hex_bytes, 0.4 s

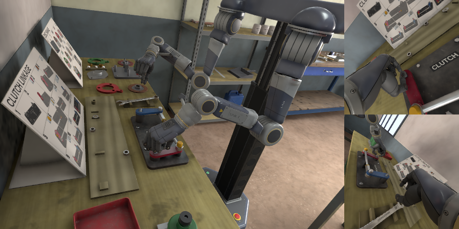R -76 398 934, -12 88 -45, -22 -47 -86, 14, tips 15 26 124, 16 67 125, 7 44 74, -10 40 66, -21 39 59. L 17 486 553, -7 100 -3, 94 8 32, 8, tips 18 -30 107, 18 -62 109, 6 -44 67, -10 -42 60, -21 -41 54. Base. Camera 527, 8 51 85, 99 -15 0

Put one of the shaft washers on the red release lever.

800800800800800800D968008008008008008008008008008008008008008008007F67FE818800800800FFF800800800800800800800800800800800800800800800800800800
